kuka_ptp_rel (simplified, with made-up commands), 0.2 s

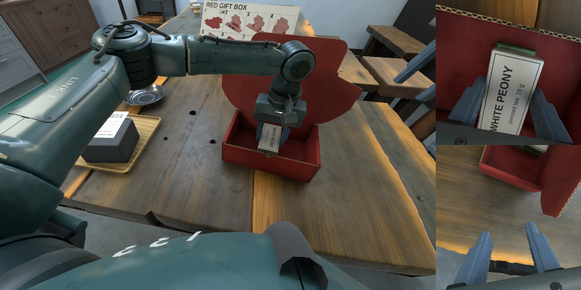R joints 104 44 -75 81 -72 105 -80, 501 -216 250, 1 27 -96, 83 54 16, 40. L joints 96 11 -97 79 98 -86 67, 486 -1 60, -2 0 -100, 2 100 0, 51. Torso joints 244. Base. Head 18 47. Camera 105 25 412, 65 21 -73, 31 -95 0

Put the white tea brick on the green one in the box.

L: PTP_REL {A1 -2.04, A2 -0.15, A3 -0.92, A4 -0.20, A5 -1.67, A6 1.65, A7 0.03}
L: GRIP(40.2)
